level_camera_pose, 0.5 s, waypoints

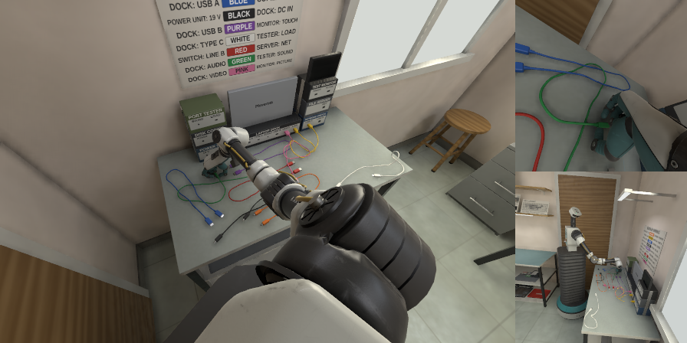R -172 694 534, 0 100 0, -99 0 -17, 10, tips 17 29 106, 18 64 108, 7 44 69, -10 41 60, -22 40 55. Base. Head -50 50. Camera 1493, 1 78 63, 100 -1 0
R457673384500600500401500483010t500500500i500500500m500500500r500500500l500500500 B500500500 E500500

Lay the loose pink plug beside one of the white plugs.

R457672384500600500401500483009t500501499m500500504r500500505l500500504 E501500
